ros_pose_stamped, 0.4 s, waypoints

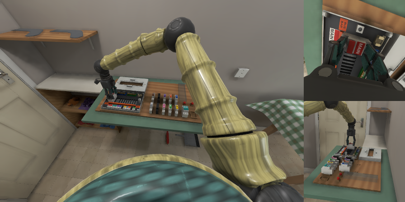R 772 165 92, 0 -1 -100, 94 -35 1, 54. Base. Head -12 46. Camera 129 -17 627, 68 -14 -72, -21 -98 0
pose: {position: {x: 0.7724, y: 0.1646, z: 0.0925}, orientation: {x: 0.823, y: 0.568, z: 0.000, w: 0.005}}
gripper: {position: 0.0545}
base: {forward: 0.0000, left: 0.0000, turn_left: 0.000}
head: {pan: -0.209, tilt: 0.802}

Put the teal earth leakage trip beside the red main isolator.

pose: {position: {x: 0.7721, y: 0.1648, z: 0.0925}, orientation: {x: 0.823, y: 0.569, z: -0.002, w: 0.007}}
gripper: {position: 0.0596}
base: {forward: 0.0001, left: 0.0000, turn_left: 0.000}
